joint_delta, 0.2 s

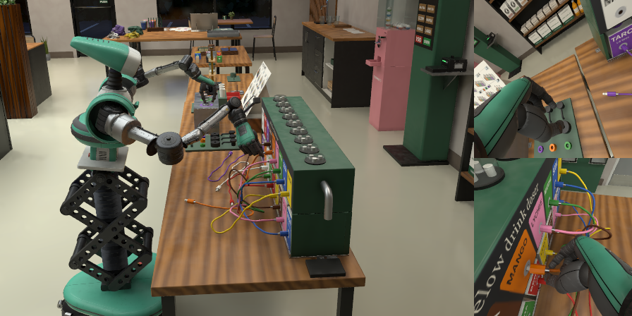R joints 77 42 -56 91 33 -110 142, 633 -301 200, 57 7 -82, -18 -96 -21, 0, tips 15 37 125, 15 61 125, 7 43 74, -10 40 66, -21 39 60. L joints 99 83 -69 123 73 -84 49, 473 328 264, 0 1 -100, -98 -18 0, 13, tips 15 -27 124, 15 -67 126, 7 -44 74, -10 -40 66, -21 -39 59. Torso joints 226. Base. Camera 309 -2095 875, 12 93 -36, 99 -13 -2

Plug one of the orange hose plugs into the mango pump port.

R500500500500500500500501t500505500i500495500m500500499r500500500l500500500 L500500500500500500500499t500500500i500500499m500500500r500500499l500500499 B500500500
